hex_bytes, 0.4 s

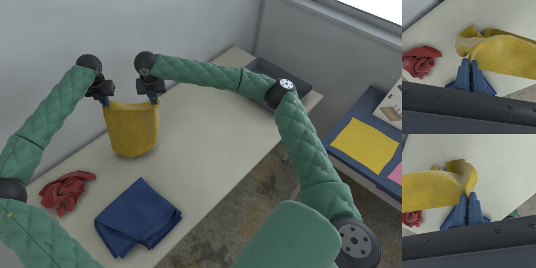R -202 847 788, -1 100 5, 99 1 11, 4. L -403 847 774, -1 100 5, 100 1 4, 4. Base. Camera 1219, 0 81 59, 100 1 0

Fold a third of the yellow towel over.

997A3960181284D65BFFF835A485E482684A5B2FFF800800800
